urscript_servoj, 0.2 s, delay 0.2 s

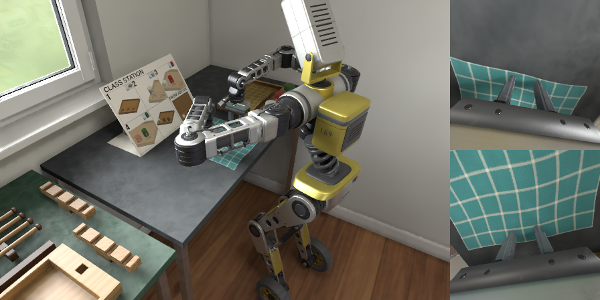R joints 94 2 -97 92 -86 83 -15, 371 70 901, 0 0 -100, 97 24 0, 38. L joints 89 81 -93 131 -93 87 -26, 313 304 900, -1 0 -100, 97 23 0, 39. Torso joints 373. Base. Camera -477 941 1660, 58 -55 -60, -69 -73 0
servoj([1.6399, 0.0435, -1.6996, 1.6074, -1.5034, 1.4440, -0.2565]) # right
rq_move(167) # right
servoj([1.5583, 1.4119, -1.6314, 2.2950, -1.6178, 1.5224, -0.4523]) # left
rq_move(166) # left
set_torso([0.373])
set_base([0.000, 0.000, 0.0000])

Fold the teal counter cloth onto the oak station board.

servoj([1.6372, 0.0662, -1.7035, 1.6331, -1.5094, 1.4399, -0.2533]) # right
servoj([1.5504, 1.4011, -1.6349, 2.3064, -1.6271, 1.5156, -0.4203]) # left
set_base([0.000, 0.000, -0.0001])
